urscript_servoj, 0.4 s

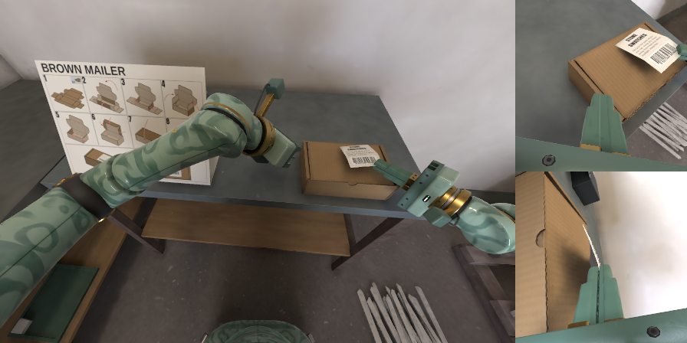R joints 60 90 -86 123 -104 -30 101, 480 -289 115, 77 63 -11, 14 -1 99, 0. L joints 70 17 -62 117 66 -86 55, 502 -82 158, 46 -63 -62, -81 -59 0, 0. Torso joints 239. Base. Head 0 52. Camera 185 1 466, 62 0 -78, 0 -100 0
servoj([1.0424, 1.5685, -1.5064, 2.1508, -1.8080, -0.5181, 1.7553]) # right
rq_move(255) # right
servoj([1.2182, 0.2924, -1.0789, 2.0337, 1.1584, -1.5083, 0.9591]) # left
rq_move(255) # left
set_torso([0.239])
set_base([0.000, 0.000, 0.0000])
set_head([0.0006, 0.9009])

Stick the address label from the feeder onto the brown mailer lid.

servoj([1.0095, 1.5250, -1.5262, 2.0992, -1.8084, -0.5678, 1.7503]) # right
servoj([1.2193, 0.2563, -1.0889, 1.9878, 1.1358, -1.4930, 0.9457]) # left
rq_move(254) # left
set_base([0.000, 0.000, -0.0004])
set_head([-0.0006, 0.9013])
